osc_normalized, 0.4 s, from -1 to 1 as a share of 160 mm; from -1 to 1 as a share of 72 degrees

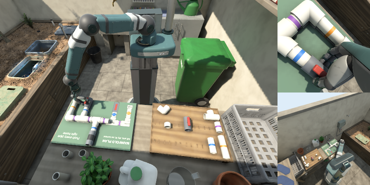R 338 -456 927, 8 60 -80, -11 -79 -60, 36, tips 16 22 124, 24 73 125, 7 73 125. Base. Camera 877 -56 1732, -61 0 -79, 2 100 -2

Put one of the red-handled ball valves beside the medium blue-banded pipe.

[0.021, -0.003, -0.001, 0.000, 0.000, 0.000, 0.56, 0.000, 0.000, 0.000, 0.000, 0.000, 0.000, 0.000, 0.000, 0.000, 0.000, 0.000, 0.000]
